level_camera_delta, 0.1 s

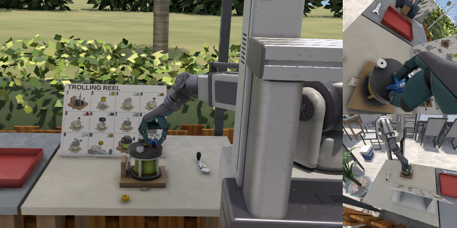R -47 471 1250, 1 100 0, -96 1 29, 33, tips 16 24 121, 23 68 122, 8 76 123, -8 31 77, -17 32 68. Base. Camera 621, 1 29 96, 100 -3 0

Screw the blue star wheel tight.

R502499503501507500514t499489501i501514501m499506500r500500501l500501502
